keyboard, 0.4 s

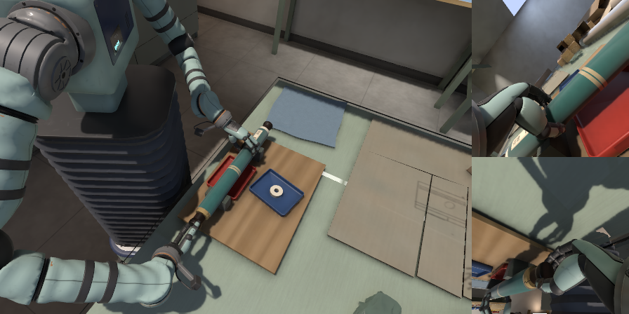R -91 690 314, 50 0 87, -39 89 23, 29, tips 13 17 104, 18 58 105, 4 58 105. L 57 683 572, 37 90 -21, -78 43 45, 38, tips 12 -14 104, 17 -65 105, 3 -66 105. Base. Camera 753, 2 78 63, 100 -3 0

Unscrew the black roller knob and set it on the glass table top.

R> a1 r1 w1 k22 l39 x15 L> x15
